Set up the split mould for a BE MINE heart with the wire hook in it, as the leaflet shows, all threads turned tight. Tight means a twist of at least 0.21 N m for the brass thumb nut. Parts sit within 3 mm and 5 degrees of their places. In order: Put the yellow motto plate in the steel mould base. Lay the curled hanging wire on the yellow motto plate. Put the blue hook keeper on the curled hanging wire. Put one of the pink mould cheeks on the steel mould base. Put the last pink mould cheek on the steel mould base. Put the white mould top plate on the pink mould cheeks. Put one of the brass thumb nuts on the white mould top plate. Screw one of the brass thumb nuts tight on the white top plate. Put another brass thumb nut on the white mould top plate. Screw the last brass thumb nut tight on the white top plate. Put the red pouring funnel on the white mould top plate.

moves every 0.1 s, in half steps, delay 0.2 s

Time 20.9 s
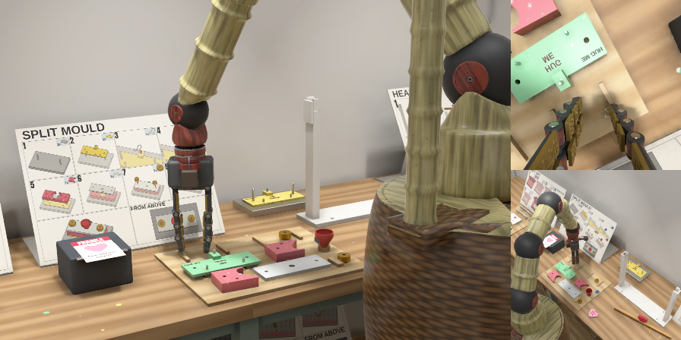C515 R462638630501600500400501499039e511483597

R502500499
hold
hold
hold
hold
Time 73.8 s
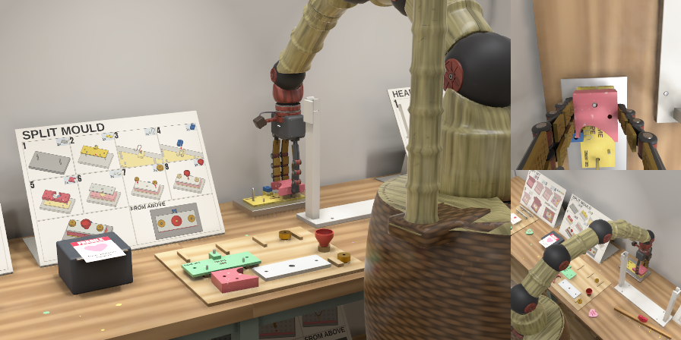C515 R515633724500600500548500412059e547504643

hold
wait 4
R501498498
R501504498
R501508498
R501508498
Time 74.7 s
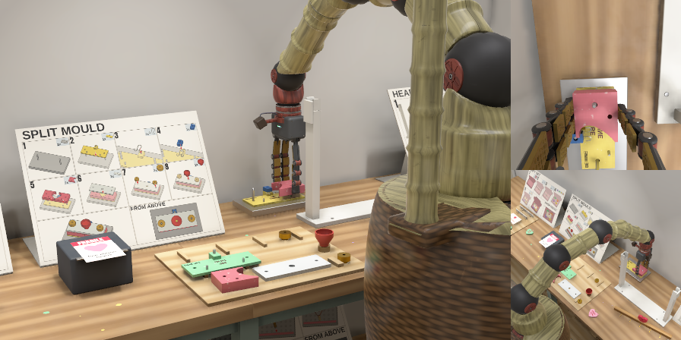C515 R515633724500600500548500412059e547505643

R501506498
R501508498
R501506496
R501506496
hold
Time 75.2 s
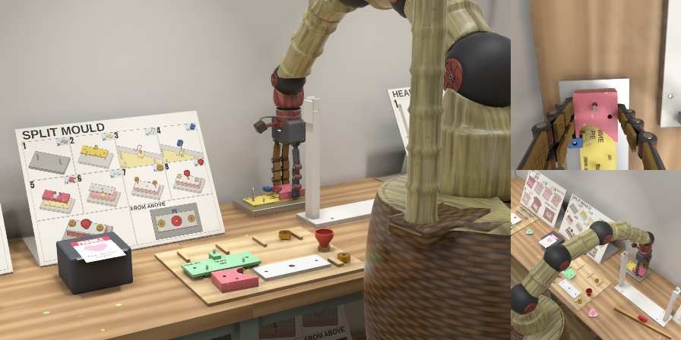C515 R515636724500600501548500412059e547506644

hold
R499496498
hold
hold
hold
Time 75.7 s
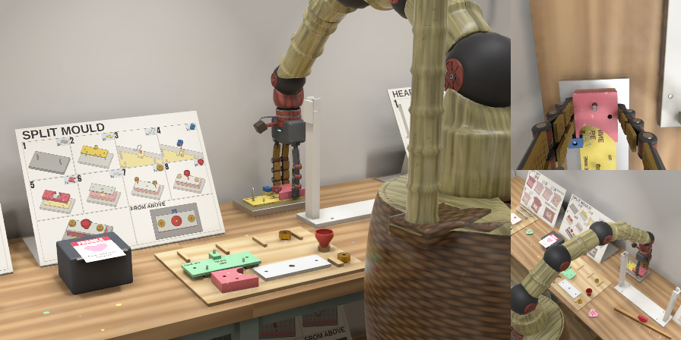C515 R515636724500600500548500412059e547506644

hold
R501498498500500500513
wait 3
R501496498
hold
hold
